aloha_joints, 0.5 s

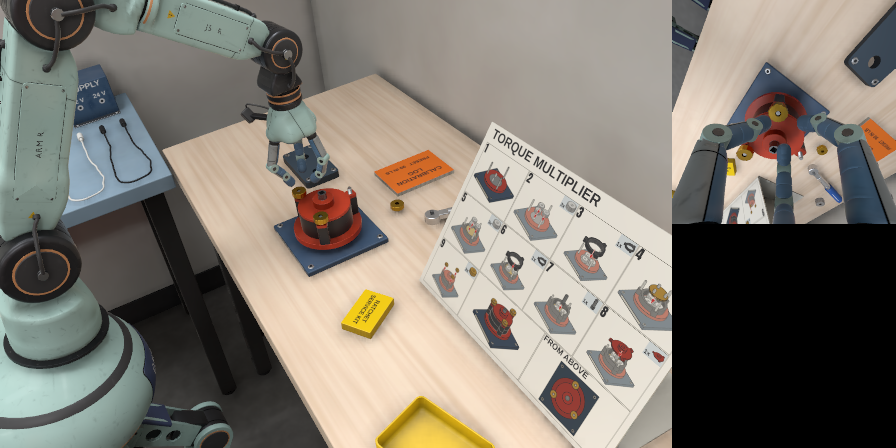R joints -7 10 106 -2 54 1, 432 51 131, 2 -1 -100, 99 12 1, 35, tips 0 -25 147, 22 13 146, -22 13 146. Torso joints 228. Base. Camera 125 -910 791, 27 74 -62, 89 -44 -14
[-0.121, 0.175, 1.842, -0.035, 0.941, 0.015, 0.25, 0.000, -0.025, 0.147, 0.022, 0.013, 0.146, -0.022, 0.013, 0.146, 0.228, 0.000, 0.000, 0.000]

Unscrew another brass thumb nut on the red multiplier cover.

[-0.132, 0.200, 1.919, -0.038, 0.848, 0.205, 0.18, 0.000, -0.020, 0.147, 0.018, 0.011, 0.146, -0.018, 0.011, 0.146, 0.228, 0.000, 0.000, 0.000]
